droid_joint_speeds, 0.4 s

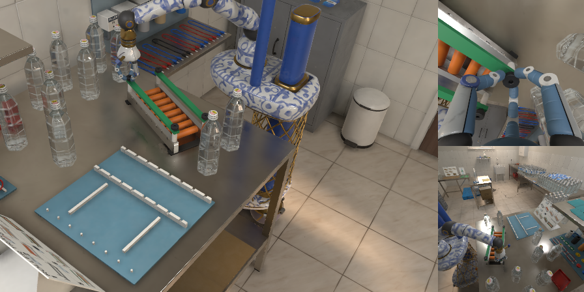R joints -70 49 -15 62 12 70 69, 336 527 133, 0 1 -100, 98 -22 0, 25, tips 0 -20 145, 19 4 145, -15 15 146. Torso joints 582. Base. Camera -821 1691 1200, 38 -65 -66, -82 -57 9

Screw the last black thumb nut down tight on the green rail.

[0.00, -0.04, 0.00, -0.05, -0.01, 0.10, 0.01, 0.74, 0.000, -0.022, 0.001, 0.019, 0.013, 0.002, -0.020, 0.009, 0.000, 0.000, 0.000, 0.000, 0.000]
